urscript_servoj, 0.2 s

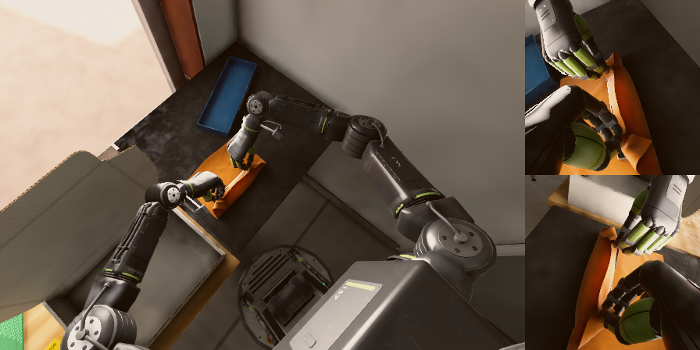R joints 62 31 -71 60 106 -78 -64, 502 -152 43, -26 -2 -97, 3 100 -3, 0, tips 15 42 123, 20 56 125, 4 55 125, -12 51 122, -28 53 109. L joints 73 22 -96 73 110 -46 -30, 479 -8 43, -26 -5 -96, -30 95 3, 0, tips 16 -44 121, 21 -57 124, 4 -56 124, -12 -55 122, -28 -56 109. Torso joints 452. Base. Camera 257 48 835, 22 -26 -94, -66 -75 5
servoj([1.0870, 0.5357, -1.2421, 1.0385, 1.8503, -1.3528, -1.1129]) # right
rq_move(255) # right
set_thumb([0.015, 0.042, 0.123]) # right
set_index([0.020, 0.056, 0.125]) # right
set_middle([0.004, 0.055, 0.125]) # right
set_ring([-0.012, 0.051, 0.122]) # right
set_little([-0.028, 0.053, 0.109]) # right
servoj([1.2720, 0.3884, -1.6817, 1.2807, 1.9145, -0.8100, -0.5243]) # left
rq_move(255) # left
set_thumb([0.016, -0.044, 0.121]) # left
set_index([0.021, -0.057, 0.124]) # left
set_middle([0.004, -0.056, 0.124]) # left
set_ring([-0.012, -0.055, 0.122]) # left
set_little([-0.028, -0.056, 0.109]) # left
set_torso([0.452])
set_base([0.000, 0.000, 0.0000])

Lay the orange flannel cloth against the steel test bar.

servoj([1.0945, 0.4896, -1.2428, 0.9460, 1.8512, -1.3736, -1.1502]) # right
set_thumb([0.016, 0.048, 0.121]) # right
set_index([0.021, 0.051, 0.123]) # right
set_middle([0.004, 0.054, 0.124]) # right
servoj([1.2534, 0.3638, -1.6642, 1.2125, 1.9373, -0.8391, -0.5701]) # left
set_thumb([0.016, -0.045, 0.121]) # left
set_index([0.021, -0.054, 0.123]) # left
set_middle([0.004, -0.057, 0.124]) # left
